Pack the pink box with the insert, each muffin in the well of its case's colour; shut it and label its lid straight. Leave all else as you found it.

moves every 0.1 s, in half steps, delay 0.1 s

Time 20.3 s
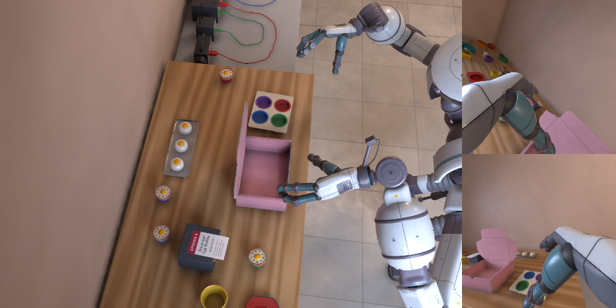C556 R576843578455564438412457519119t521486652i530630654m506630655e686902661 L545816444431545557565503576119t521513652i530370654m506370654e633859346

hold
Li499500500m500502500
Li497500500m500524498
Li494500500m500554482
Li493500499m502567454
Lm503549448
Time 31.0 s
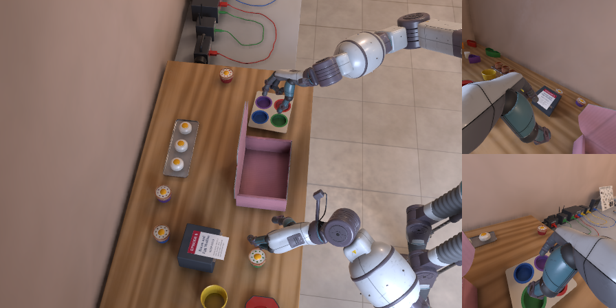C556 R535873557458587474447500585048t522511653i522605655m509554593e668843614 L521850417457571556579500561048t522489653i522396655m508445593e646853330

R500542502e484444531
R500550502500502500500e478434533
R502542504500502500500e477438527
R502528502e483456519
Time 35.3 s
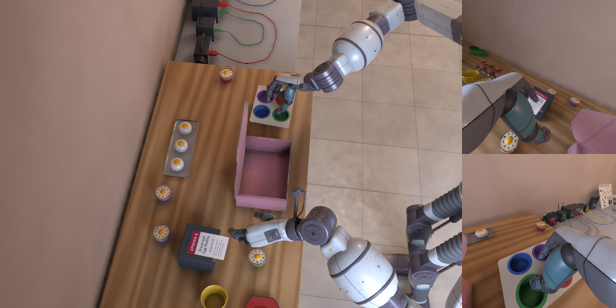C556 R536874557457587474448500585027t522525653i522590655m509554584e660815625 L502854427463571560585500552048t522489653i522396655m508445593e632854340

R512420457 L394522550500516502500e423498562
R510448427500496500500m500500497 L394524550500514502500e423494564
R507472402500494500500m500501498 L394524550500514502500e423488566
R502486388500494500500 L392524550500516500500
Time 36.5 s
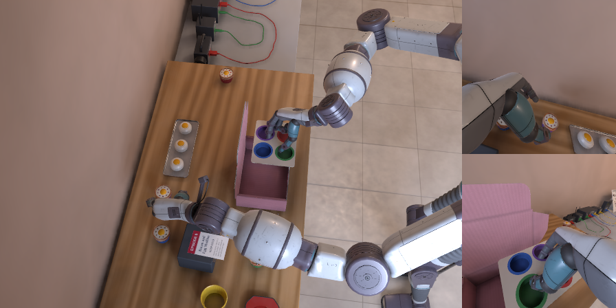C556 R533862501460587470441501581027t522525653i522590655m509556579e626828599 L444866455484571569597500523048t522489653i522396655m508445593e588839382

R482502429e434452461 L482502507
R492504456e461474474
R497500480
R500500494
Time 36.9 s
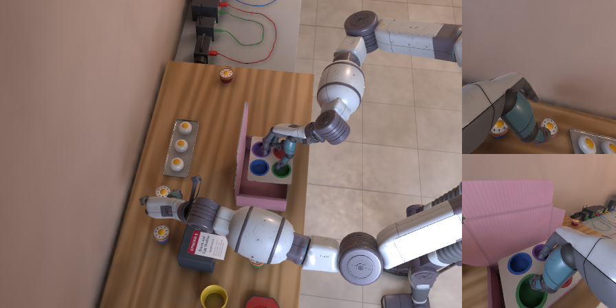C556 R530863487461587469439501579027t522525653i522590655m509556579e612822589 L441867456484570569598500522048t522489653i522396655m508445593e584836388

R500500502
hold
hold
R496504498
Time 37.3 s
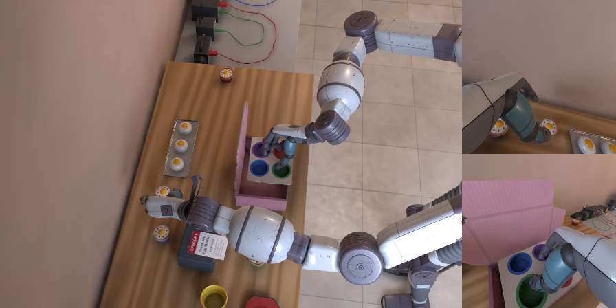C556 R530863488461587469439501579027t522525653i522590655m509556579e613822589 L441867457484571569598501522048t522489653i522396655m508445593e584836388

R488510499500502500500
R482524499500504500500
R478538499500504500500t502509499
R484550499500504500500
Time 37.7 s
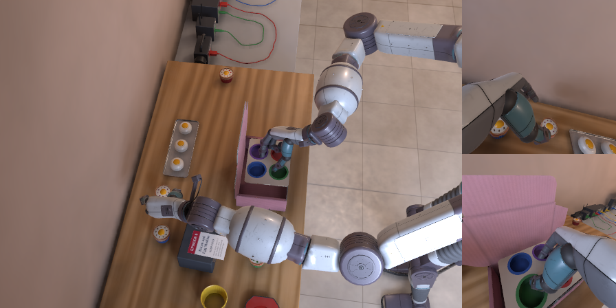C556 R527867487460587470441501580027t522525653i522590655m509556579e612824587 L441867457484571569598501522048t522489653i522396655m508445593e584836388

R492556500500502500500
R500560500e506514496 L500500500
R500560500e498496498
R498550500e494492498
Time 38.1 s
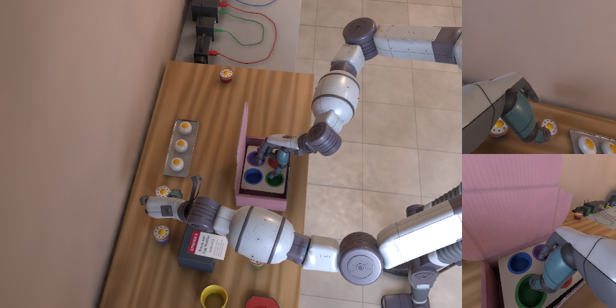C556 R526879487460587470441501581027t523525653i522590655m509556579e612826586 L441867457484571569598501522048t522489653i522396655m508445593e584836388

R498540502
R498530502
R496522502
R496514500
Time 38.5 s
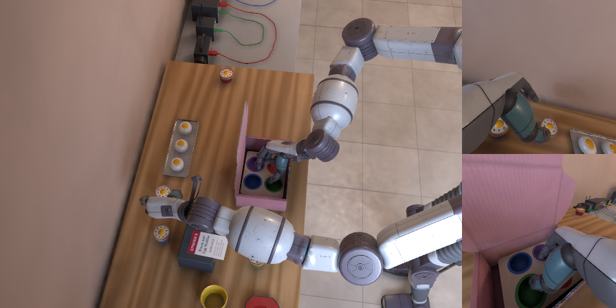C556 R525886488460587470441501581027t523525653i522590655m509556579e612827585 L441867457484571569598501522048t522489653i522396655m508445593e584836388

R500510500
R500504500
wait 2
Rt500506499i501494499
Rt500501500i500499500
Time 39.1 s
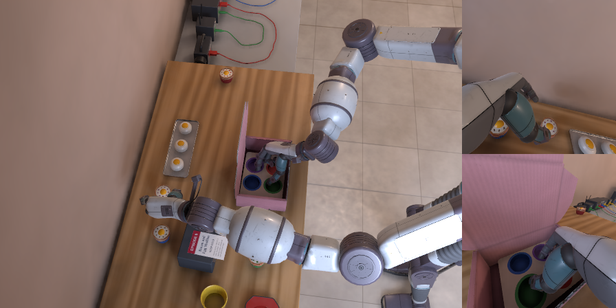C556 R525887488460587470441501581029t523523654i522590655m509556579e612827585 L441867457484571569598501522048t522489653i522396655m508445593e584836388

Rt500499500i500501500
hold
Rt500499500i500501500
Rt500499500i500501500
Rt500496500i499504500
Rt500493500i499509500m500499505
Rt499493500i499512500m500500507
Rt499496500i499512500m500500507
Ri499510500m500500507
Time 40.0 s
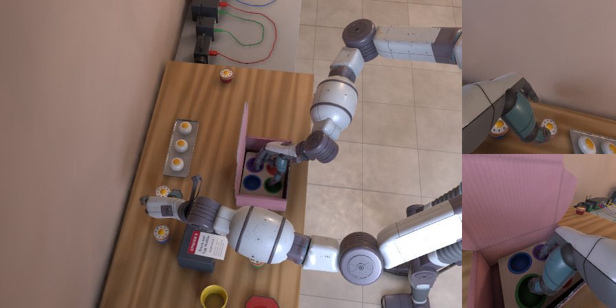C556 R525887487460587470441501581038t522517654i522597655m509555583e612827585 L441867456484571569598501522048t522489653i522396655m508445593e584836388

Rm500499506
R500500500m500499506 L500502502
R500490500i500502500 L501510510
R500474500 L499522522e497498512
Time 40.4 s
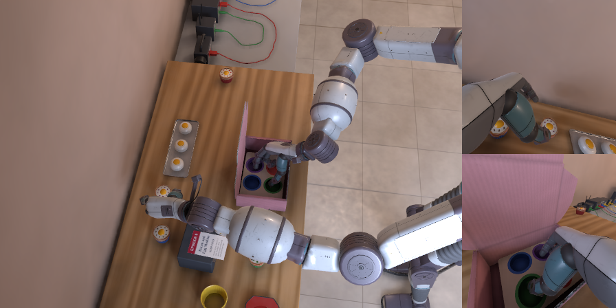C556 R525887487460587470441501581044t522516654i521605655m509554592e612827585 L441867457484571569598501522048t522489653i522396655m508445593e584836389

R500448500i500497500 L500538536
R502426500i500495500 L500546542
R504406500 L502552542
R506398506500500498500i500497500 L502546530
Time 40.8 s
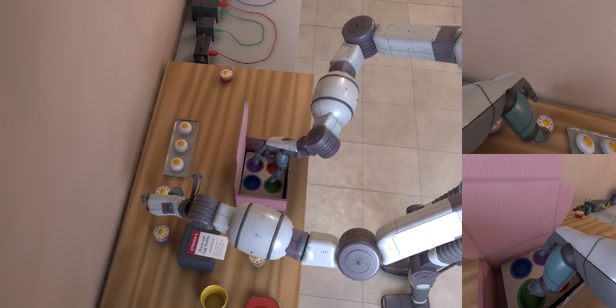C556 R526876487460586470441501581042t522516654i521602655m509554593e611822587 L441875464484571569598500522048t522489653i522396655m508445593e584838395

R505406524502502496500 L499540518
R507430548504504494500 L498536508
R504456576506504492500 L498526504
R499474598505504490500 L500514506
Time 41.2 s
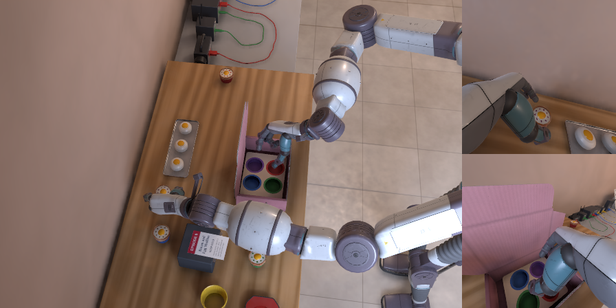C556 R527859494462588472443501582041t522516654i521600655m509554593e612813593 L440883467484570569598500522048t522489653i522396655m508445593e584839399

R498488612505506488500
R498494614507508488500
R492494613507506488500 L500500498
R486496611507506488500
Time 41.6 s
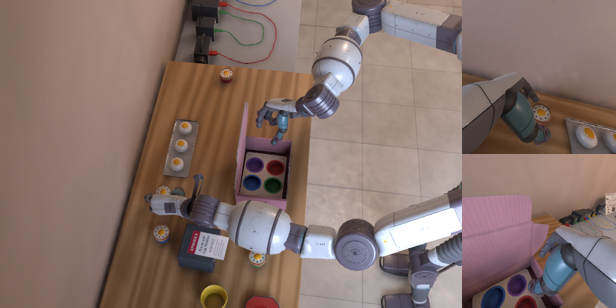C556 R527857513467591476446502584041t522516654i521600655m509554593e619808602 L441884468484571569598501522048t522489653i522396655m508445593e584839399

R478500611507506486500
R470502610507508488500
R462502608507508488500
R458506606507508488500
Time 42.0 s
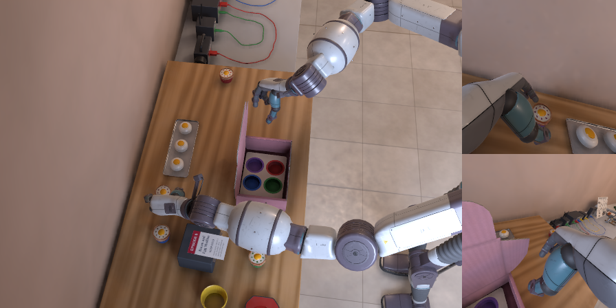C556 R523856535474595482450503586041t522516654i521600655m509554593e626803610 L441884467484571569597501522048t522489653i522396655m508445593e584839399

R451508605507506488500
R449510603507506488500
R447508603509506489500
R447510605509508489500
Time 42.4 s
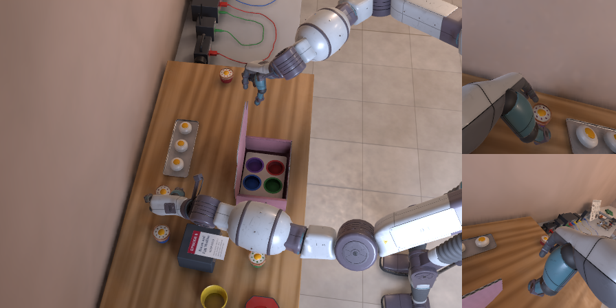C556 R513858559484598488454503589041t522516654i521600655m509554593e626799612 L440884467484571569597501522048t522489653i522396655m508445593e584839399

R447510605507508490500
R447510605507506490500
R447508603507506490500
R447508601509506489500
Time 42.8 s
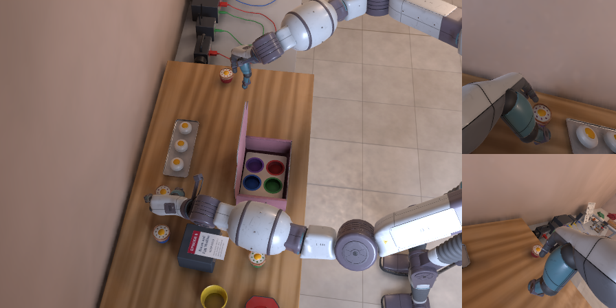C556 R502860580492599494459502591041t522516654i521600655m509554593e623798609 L440884467484571569597501522048t522489653i522396655m508445593e584839399

R451508597509506489500
R457510588508506492500
R467506564506504494500
R478504539
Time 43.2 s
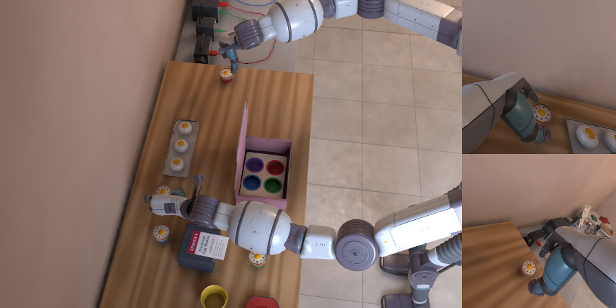C556 R493862599499600498463502593041t522516654i521600655m509554593e616797604 L440884467484571569597501522048t522489653i522396655m508445593e584839399

R491500517504502500500
R498500504
hold
hold
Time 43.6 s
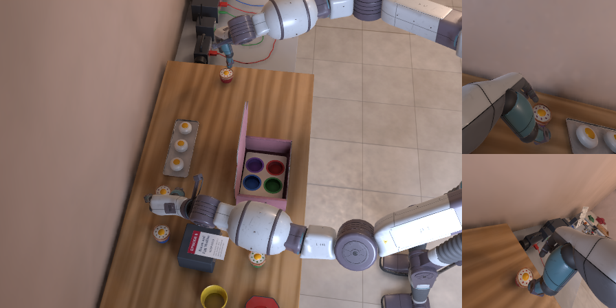C556 R492862603500600499464501593041t522516654i521600655m509554593e615796603 L440884467484571569598501522048t522489653i522396655m508445593e584839399

hold
hold
Lt500498500i500502500
R500500500 Lt500494500i500506500
Lt500491500i500509500
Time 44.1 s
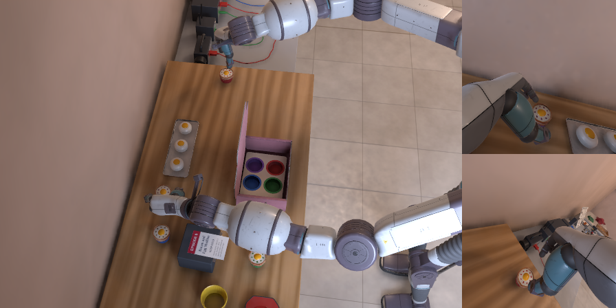C556 R491862603500600500464500593041t522516654i521600655m509554593e615796603 L440884467484571569598501522045t522487653i522398655m508445593e584839399

Lt499489500i500510500
Lt500489500i501511500
Lt500490500i501511500
Lt500501500i500501500
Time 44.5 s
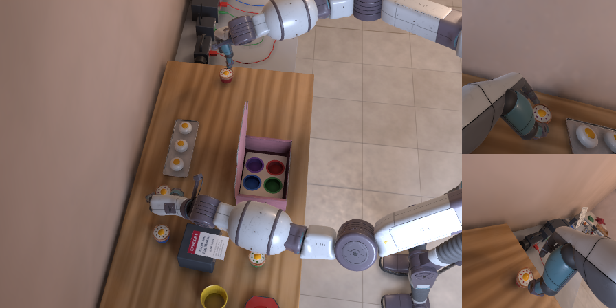C556 R491862603500600500464500593041t522516654i521600655m509554593e615796603 L440884467484571569598501522030t521477654i522408655m508445593e584839399

Lt500498499i500504499m500500498
L500496500t500497499i500505499m500501496
L500484500t501493499i501508499
L500464500i501507499m500500496
L500432500t501493499m500500496
